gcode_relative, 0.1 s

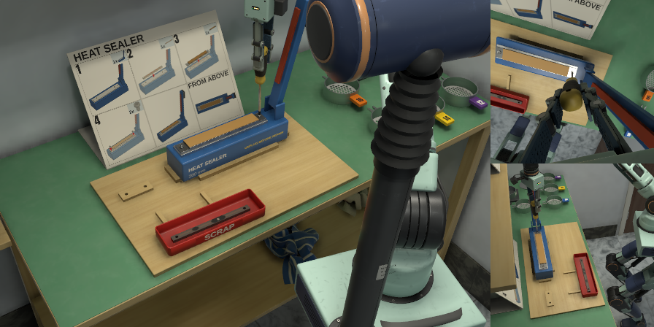R 621 48 1018, 0 0 -100, 72 -69 0, 31. Camera -561 508 1806, 70 -25 -66, -32 -95 2

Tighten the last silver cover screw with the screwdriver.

G91 G1 X-0.2 Y0.4 Z0.0 A0.0 B0.0 C-12.9 S0.0
